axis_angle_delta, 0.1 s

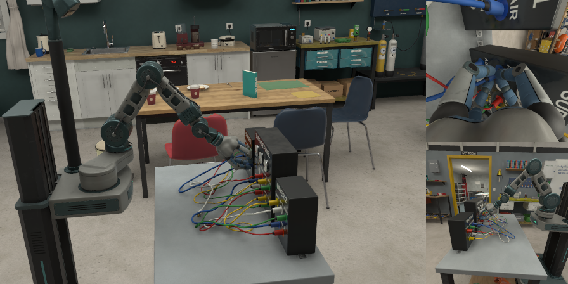R 664 122 149, 77 0 -64, 45 -71 54, 8, tips 0 -18 157, 8 0 153, 0 9 153, -23 0 159. Base. Camera 347 -1525 862, 9 93 -35, 99 -11 -3

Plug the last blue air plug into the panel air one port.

position: -0.5 0.1 0.0; rotation: -0.01 -0.79 0.62 3.2; gripper: 0.0; thumb: -0.1 2.7 -1.6; index: -2.8 0.0 -2.3; middle: 0.0 -2.8 -2.3; ring: 4.6 0.4 -3.4
base: 0.0 0.0 0.0
